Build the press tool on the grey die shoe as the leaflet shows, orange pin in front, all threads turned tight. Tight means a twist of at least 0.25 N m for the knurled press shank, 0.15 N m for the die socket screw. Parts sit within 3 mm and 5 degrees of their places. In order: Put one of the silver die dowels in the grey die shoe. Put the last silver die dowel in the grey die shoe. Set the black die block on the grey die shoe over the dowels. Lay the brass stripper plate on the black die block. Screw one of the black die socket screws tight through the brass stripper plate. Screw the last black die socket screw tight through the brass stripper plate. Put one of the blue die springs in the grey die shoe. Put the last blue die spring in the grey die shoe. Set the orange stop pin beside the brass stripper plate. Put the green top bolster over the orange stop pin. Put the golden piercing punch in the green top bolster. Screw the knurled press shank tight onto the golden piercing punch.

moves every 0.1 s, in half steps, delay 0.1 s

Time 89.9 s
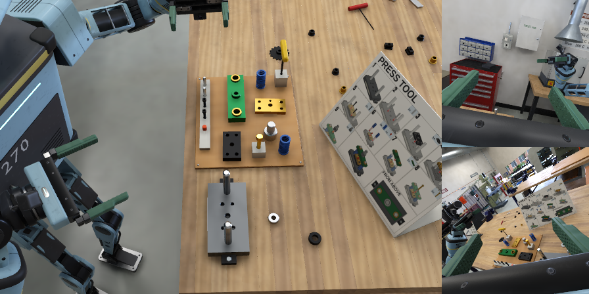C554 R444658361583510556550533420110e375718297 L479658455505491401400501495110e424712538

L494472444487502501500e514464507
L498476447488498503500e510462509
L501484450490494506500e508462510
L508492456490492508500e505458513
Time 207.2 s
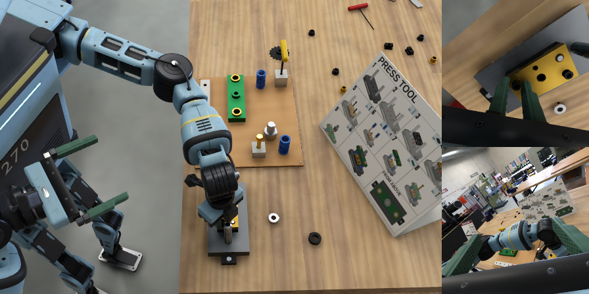C554 R445658361583510556550533420110e375718297 L489758379500600500565500576020e460694450

L500502500498392501500
L501500502498392501500e497502499
L500500500500394500500
L500500500500392500500
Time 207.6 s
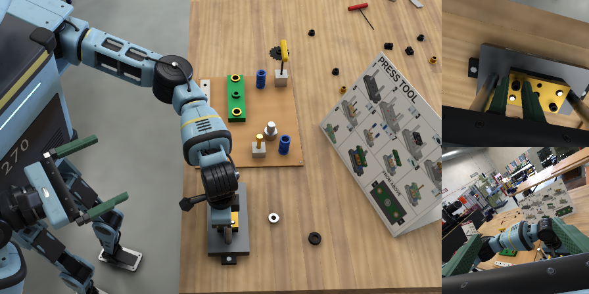C554 R445658361583510556550533420110e375718297 L489758379500600500488500599020e460695451

L498504501498392501500
L500500500497392499500e502504504
L500500500500418500500
L500500500500460500500
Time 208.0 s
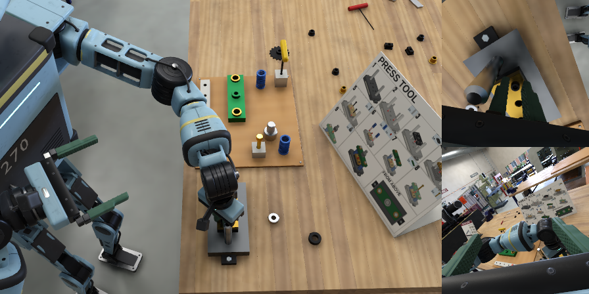C554 R445658361583510556550533420110e375718297 L489758379500600500419500559020e459697451

hold
hold
L500500500500502500480
hold
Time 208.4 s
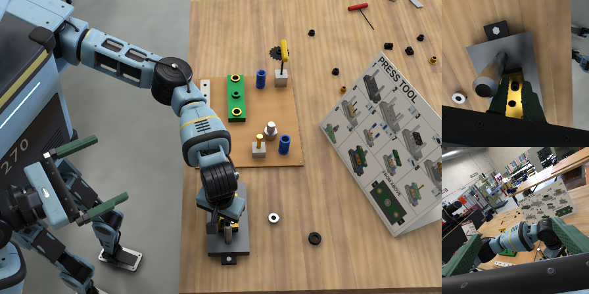C554 R445658361583510556550533420110e375718297 L489758379500600500410500544020e459697451

L500500500500500500500
hold
hold
hold
L500500500500546500500
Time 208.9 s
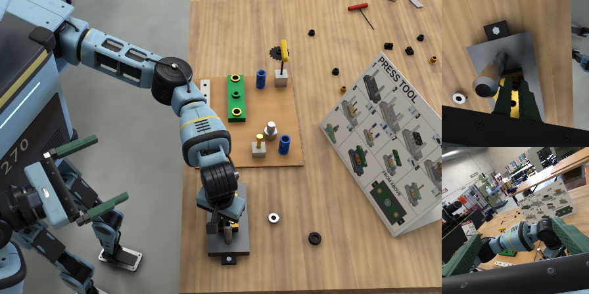C554 R445658361583510556550533420110e375718297 L489758379500600500410500544012e459697451

L500500500500592500500
L500500500502606499500
L500500500502606499500e504488498
L500500500502608499500
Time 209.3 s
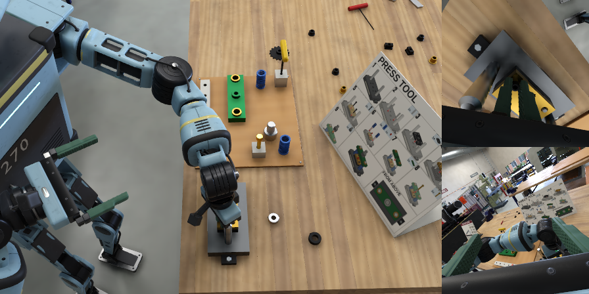C554 R445658361583510556550533420110e375718297 L489759380500600500455500589012e460697451

L500498500503608501500
L499498498503608501500
L499498498502608499500e501490497
L499498498502608499500
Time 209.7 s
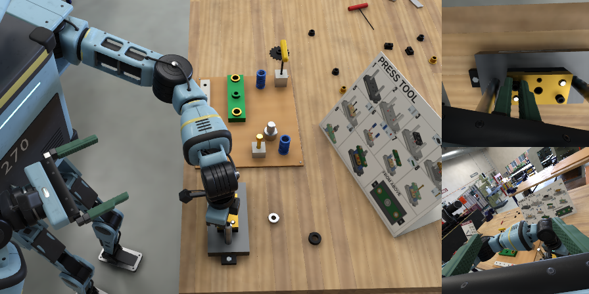C554 R445658361583510556550533420110e375718297 L489759380500600500535500594012e460695451

L499498498502608499500
L499498498502610499500
L499498498500608500500e502490499
L499498498500608500500
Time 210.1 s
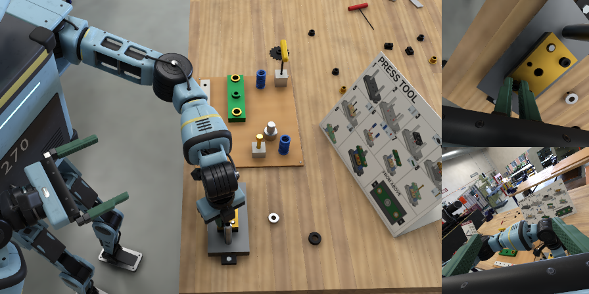C554 R445658361583510556550533420110e375718297 L489759380500600500592500538012e460694451

L498498496502608499500
L498498496502608499500
L498498496500608500500e503492501
L498498496500608500500
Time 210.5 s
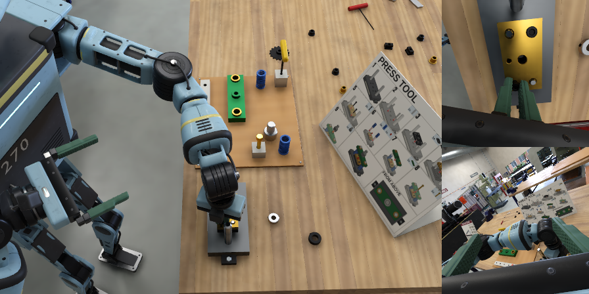C554 R445658361583510556550533420110e375718297 L489759380500600500591500459012e460693450

L498498496500608500500
L497498497500608500500
L497498497500610500500e502492499
L497498497502608499500
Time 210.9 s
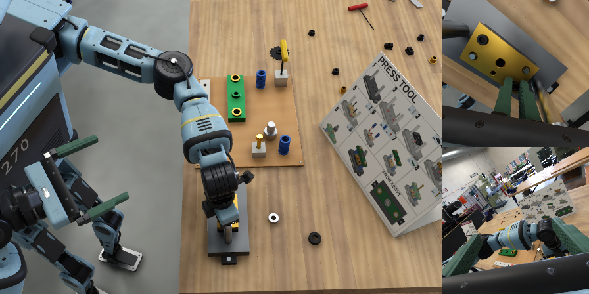C554 R445658361583510556550533420110e375718297 L489759380500600500532500405012e461692451

L497498497502608499500
L497498499503610501500
L497498499503608501500e501494497
L497498499503608501500
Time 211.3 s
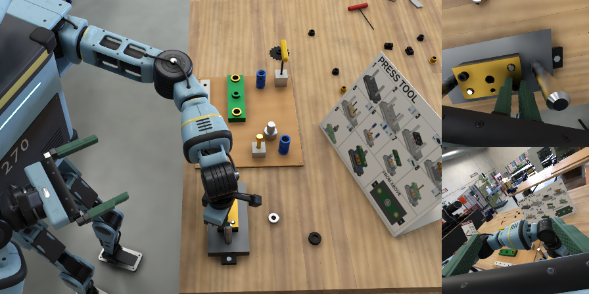C554 R445658361583510556550533420110e375718297 L489759380500600500452500413012e461691451

L497498499500600500500
L497498499500562500500
hold
L497498499500504500500
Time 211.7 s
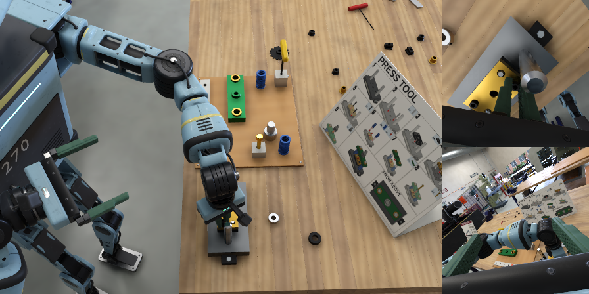C554 R445658361583510556550533420110e375718297 L489759380500600500411500454012e461691451

hold
hold
L497498499500498500510
L497498499500498500508
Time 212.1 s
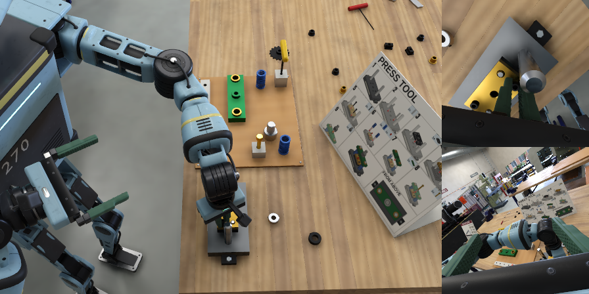C554 R445658361583510556550533420110e375718297 L489759380500600500411500454012e461691451

hold
hold
L503502501500492500500
L503502501500456500500e499496498
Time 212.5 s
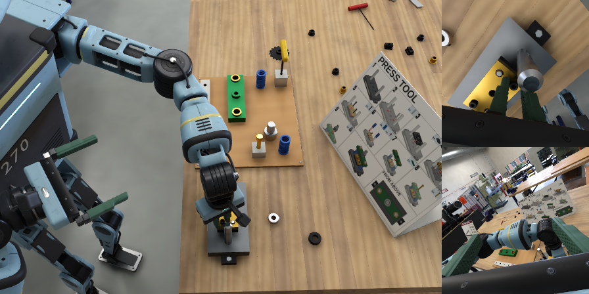C554 R444658361583510556550533420110e375718297 L489759379500600500412500453020e461691450

L500500500500418500500
L500498500498400501500
L498502501498398501500
L501500502500396500500e500500500
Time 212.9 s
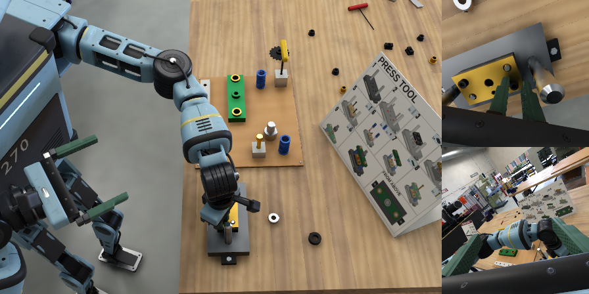C554 R444658361583510556550533420110e375718297 L489759379500600500455500411020e461691450

L500500500500396500500
L500498500498398501500
L500500500498398501500e500502500
L502500499500396500500
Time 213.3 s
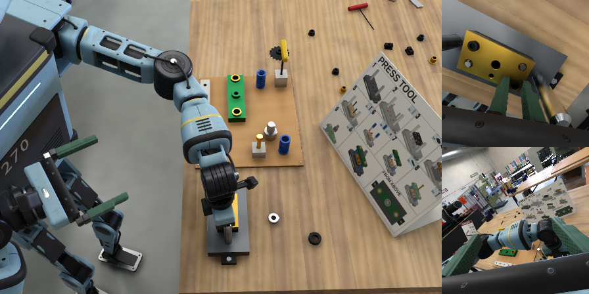C554 R445658361583510556550533420110e375718297 L489759379500600500531500405020e461692451

L500500500500398500500
L498502501498396501500
L500500500497396499500e501498502
L500500500500396500500
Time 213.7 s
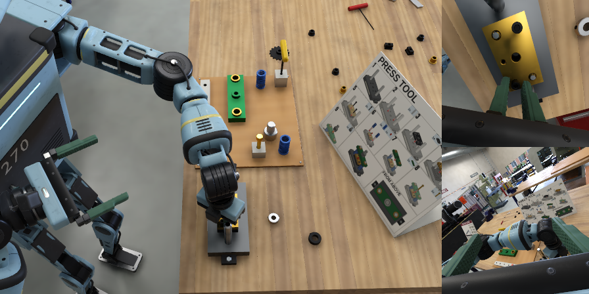C554 R445658361583510556550533420110e375718297 L489759379500600500589500455020e461693451

L500498500500396500500
L500502500498398501500
L500500500498398501500
L500500500498396501500e500500500
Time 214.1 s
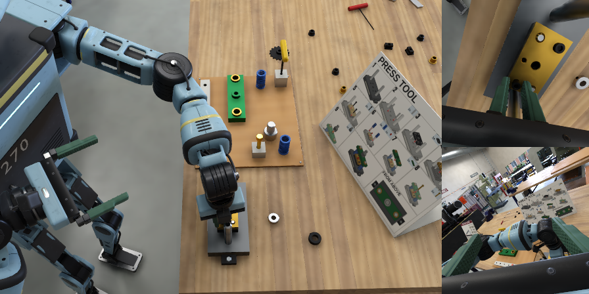C554 R445658361583510556550533420110e375718297 L489759379500600500595500531020e460693450

L500500500500396500500
L500498500500396500500
L500500500498398501500
L500500500497398499500e502504504
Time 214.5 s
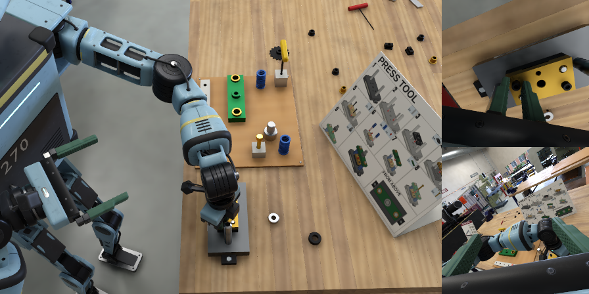C554 R444658361583510556550533420110e375718297 L489759379500600500545500589020e460694450

L498502501500398500500
L500500500500396500500
L500500500498396501500e501504502
L500500500497396499500
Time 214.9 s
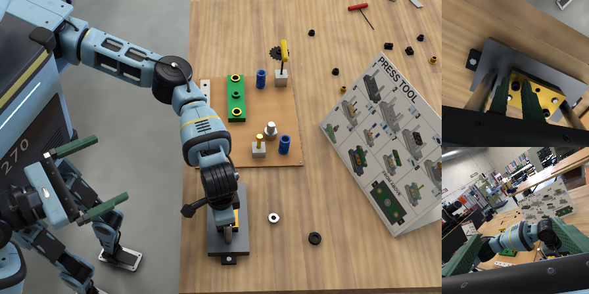C554 R445658361583510556550533420110e375718297 L489759379500600500469500595020e460696450

L500498500497396499500
L500500500498396501500
L501500502500398500500e497504497
L500502500500398500500
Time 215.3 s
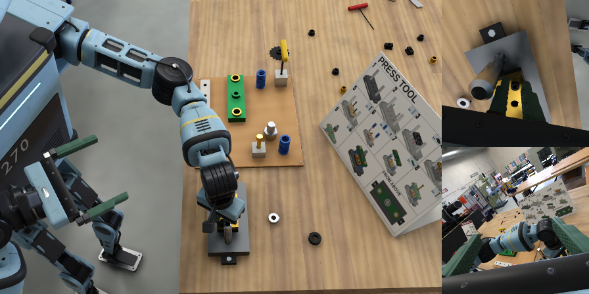C554 R444658361583510556550533420110e375718297 L489759379500600500410500544020e460697451

L500500500498404501500
L500502500498440501500
L500498500500480500500
hold
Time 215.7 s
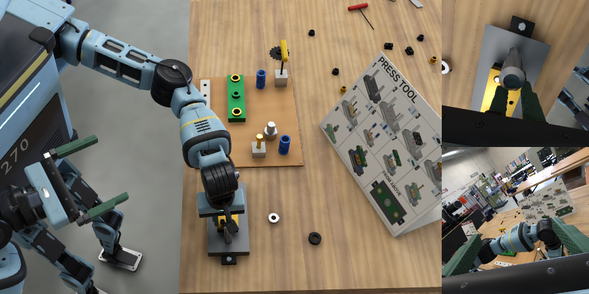C554 R445658361583510556550533420110e375718297 L489759379500600500400500491020e459699451

L500500500500500500480
hold
hold
hold
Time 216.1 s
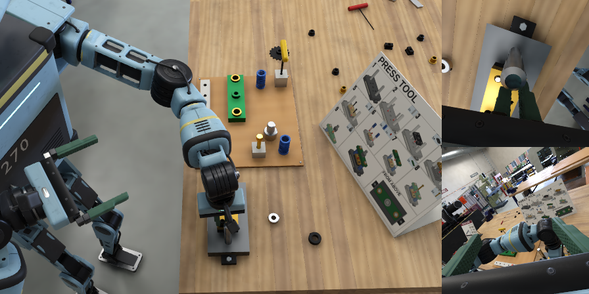C554 R445658361583510556550533420110e375718297 L489759380500600500400500490012e459699450

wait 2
L497500499500546500500e504492500
L497500499502592499500
L497500499502606499500
L499500498502608499500
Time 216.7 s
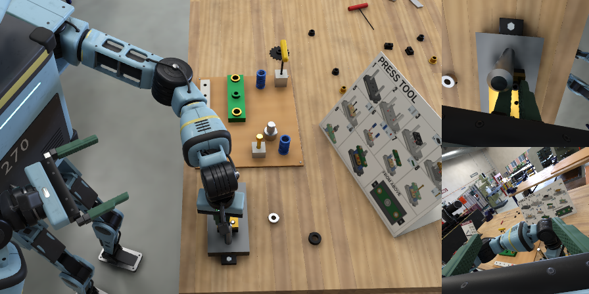C554 R445658361583510556550533420110e375718297 L489759380500600500403500524012e459698451

L499500498501610502500e502488499
L499500498501608502500
L499500498502606499500
L499500498502608499500
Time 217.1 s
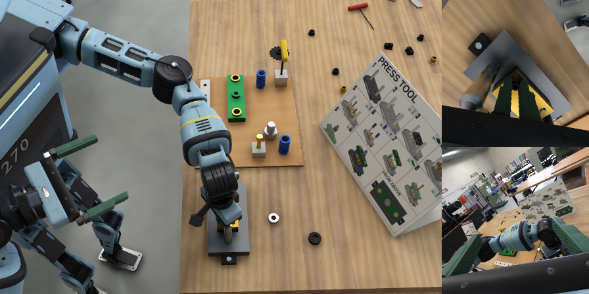C554 R444658361583510556550533420110e375718297 L489759380500600500451500587012e460696451

L499500498502608499500e502490499
L499500498500608500500
L499500498503608501500
L499500498503608501500
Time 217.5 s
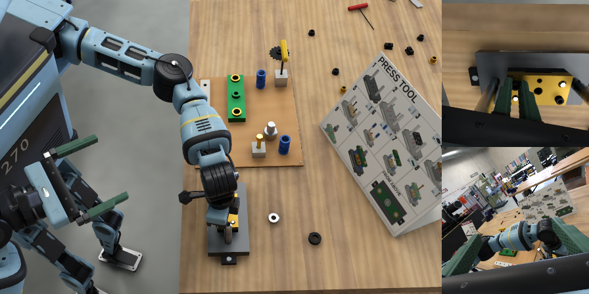C554 R445658361583510556550533420110e375718297 L489759380500600500531500595012e460695451

L499500498502610499500e502490499
L499500498500608500500
L499500498500608500500
L499500498502608499500
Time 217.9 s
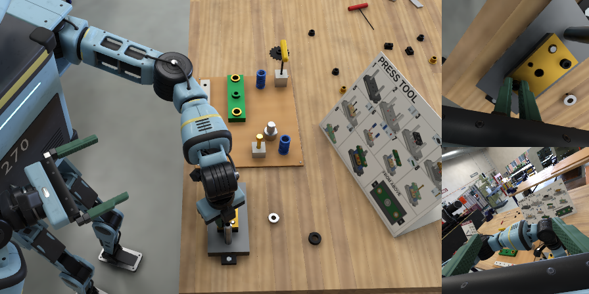C554 R445658361583510556550533420110e375718297 L489759380500600500591500542012e461693451

L499500498502610499500e501492497
L499500498502608499500
L499500498500608500500
L499500498500608500500
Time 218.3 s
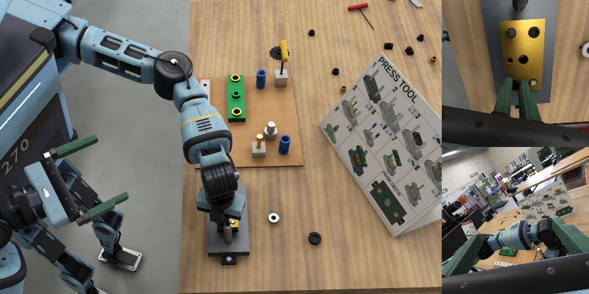C554 R445658361583510556550533420110e375718297 L489759380500600500592500462012e461692451

L499500498502608499500e501492497
L499500498502606499500
L499500498502606499500
L499500498502608499500
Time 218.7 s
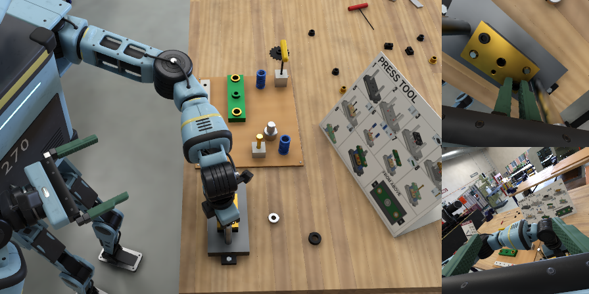C554 R445658361583510556550533420110e375718297 L489759380500600500535500406012e461691451

L497500499503608501500e499494498
L497500499503600501500
L497500499500562500500
L499500498500522500500
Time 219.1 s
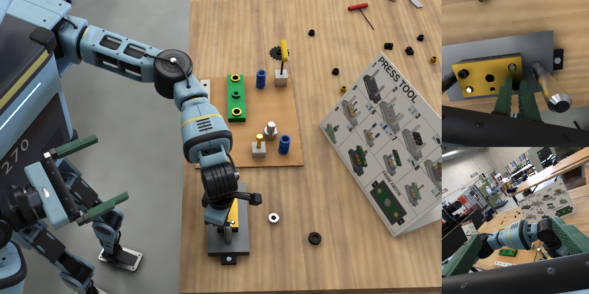C554 R445658361583510556550533420110e375718297 L489759380500600500457500409012e461691450

hold
hold
L497500499500500500510
L497500499500500500508
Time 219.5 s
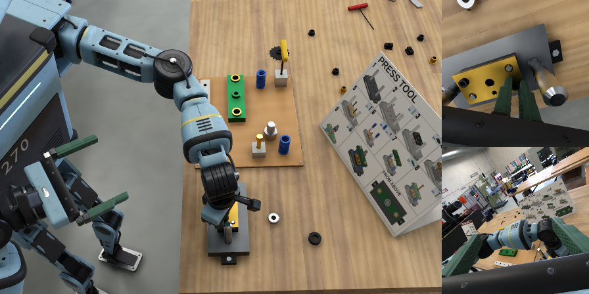C554 R445658361583510556550533420110e375718297 L489759380500600500449500414012e461691450

L500500500500498500500
hold
L501500502500492500500
L500500500500454500500
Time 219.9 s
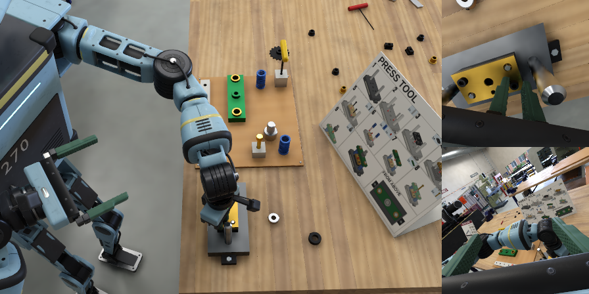C554 R444658361583510556550533420110e375718297 L489759379500600500449500414020e461691450

L500500500498414501500e499498498
L500500500498394501500
L503500501498392501500
L500504500500392500500
